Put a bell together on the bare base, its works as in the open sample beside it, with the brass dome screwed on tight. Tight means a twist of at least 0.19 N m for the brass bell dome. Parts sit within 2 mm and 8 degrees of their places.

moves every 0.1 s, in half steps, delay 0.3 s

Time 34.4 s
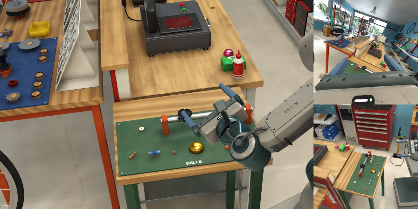C537 R512670476464507593584459536110e605618438

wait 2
R502506500496502502500
R504514502492502504500
R504524504486504507500
R506534506479508511500
R510544505471512512500e496500492
R512552503465514516500e499500488
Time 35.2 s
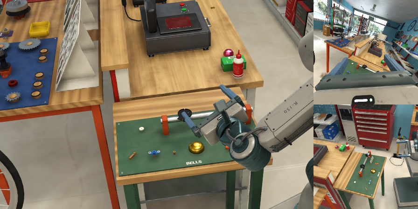C537 R513671476464509593585461536110e605618438

R514560501461518520500e497500488
R514570497454522525500e492498492
R515578491450526529500e492500492
R517580483446532533500e493498490
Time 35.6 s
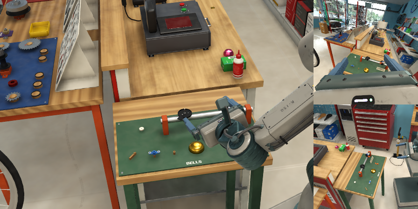C537 R514680477470525592591478535110e604618436

R515582475442538537500e491500489
R510582465437546543500e489498489
R504582456435554546500e486500491
R497578448433562550500e484500491
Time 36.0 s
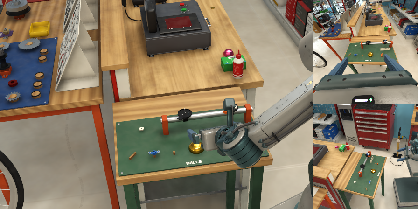C537 R518696475479551584598508519110e602617435

R487570439433568552500e484500491
R476560435431576554500e484498491
R464548434429584556500e482498493
R449534437429592558500e482498495
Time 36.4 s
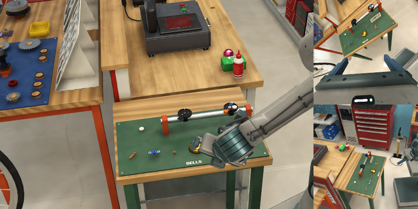C537 R518712466486578561587539471110e600617433

R435518444429600558500e482500497
R425504454429604558500e482500497
R416490471427610558500e480500499
R410478493427614558500e480498503
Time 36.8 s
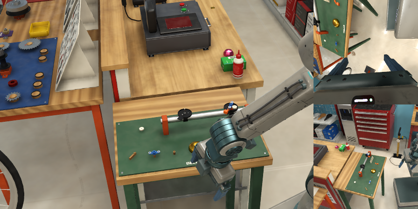C537 R510721453477593529534535413110e596617431

R409470519425618556500e476500507
R417472545425622552500e471500514
R436484572423624546500e466500526
R459498592428620540500
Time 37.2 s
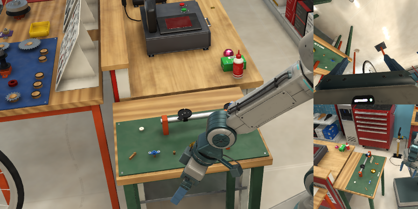C537 R493719448453588508455485412110e592617431

R480510607432616534500
R496516612434614532500
R511520617438614533500
R529520618442612533500e487504553
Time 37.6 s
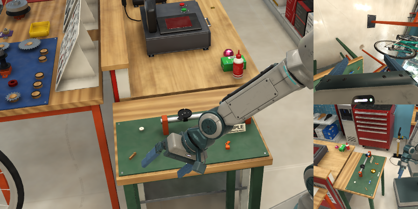C537 R481716464436576514423437491110e586617436

R545520617448608531500e497504554
R561522618448612533500e505506556
R574526610452610531500e509506555
R577526591460600528500e511506547
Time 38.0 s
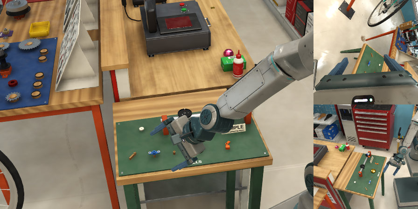C537 R484720485437571532460436565110e581617446

R584524579464596526500e516506543
R586524569467592524500e520506537
R587524557471586520500e520506533
R584522545477580519500e520506529
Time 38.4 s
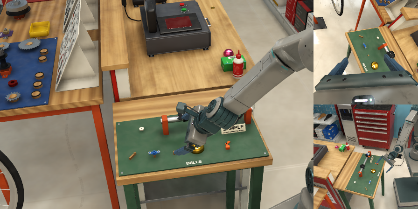C537 R499725507453573551534462586110e583618457

R582520535481574517500e521506525
R579516527483568515500e521504519
R571512520485562511500e519504515
R559510513487554509500e515504511
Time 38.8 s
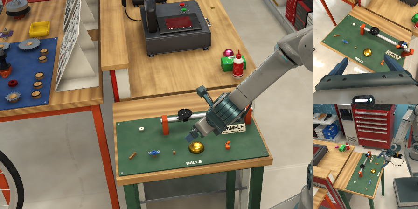C537 R516730518474578558582485556110e587619463

R550508509492544508500e514504509
R540506506494534506500e510502509
R530504504496524504500e508502506
R518504501496514502500
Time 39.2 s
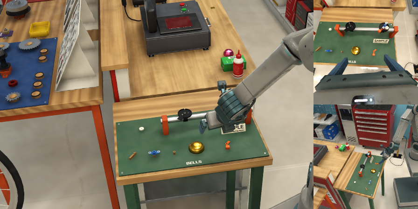C537 R529732522491582556598497519110e591620466

R508502500498506500500
hold
hold
hold
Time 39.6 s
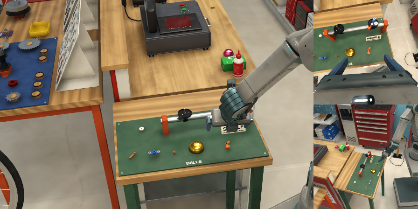C537 R535733522497584555600500504110e593620467

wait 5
R502514506500500500460
R505534514500502500460
R506568528500502500460
R508594535500502500464e494566636
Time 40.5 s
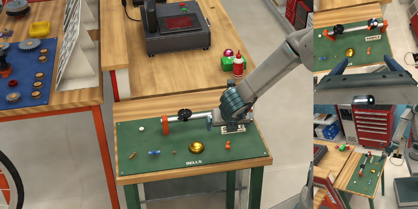C537 R535733522498584555600500504110e593621468

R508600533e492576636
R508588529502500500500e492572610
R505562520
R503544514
